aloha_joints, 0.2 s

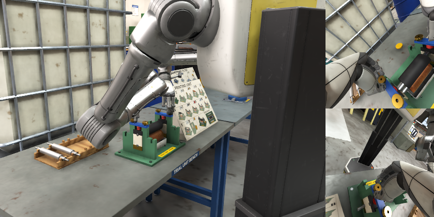R joints 67 19 -64 60 103 -98 -109, 614 -37 180, 0 0 -100, -95 31 0, 21, tips 15 32 135, 26 69 136, 7 69 135, -11 44 71. L joints 22 29 -45 118 1 -95 68, 567 168 180, 0 0 -100, -97 -24 0, 21, tips 15 -30 134, 26 -67 135, 7 -67 135, -11 -43 71. Torso joints 875. Base. Camera -534 568 539, 86 -43 -26, -44 -90 2
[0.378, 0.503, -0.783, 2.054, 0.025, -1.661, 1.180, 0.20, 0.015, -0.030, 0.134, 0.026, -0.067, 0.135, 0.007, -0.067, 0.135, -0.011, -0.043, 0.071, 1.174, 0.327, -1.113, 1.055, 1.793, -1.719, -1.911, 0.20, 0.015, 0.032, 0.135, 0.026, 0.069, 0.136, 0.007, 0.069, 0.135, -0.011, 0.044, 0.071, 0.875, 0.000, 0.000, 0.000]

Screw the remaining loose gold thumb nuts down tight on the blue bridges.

[0.378, 0.525, -0.785, 2.064, 0.051, -1.624, 1.143, 0.02, 0.018, -0.056, 0.126, 0.024, -0.055, 0.131, 0.006, -0.058, 0.130, -0.011, -0.043, 0.069, 1.163, 0.343, -1.103, 1.081, 1.797, -1.694, -1.856, 0.02, 0.018, 0.061, 0.123, 0.024, 0.056, 0.131, 0.006, 0.056, 0.129, -0.011, 0.044, 0.069, 0.875, 0.000, 0.000, 0.000]
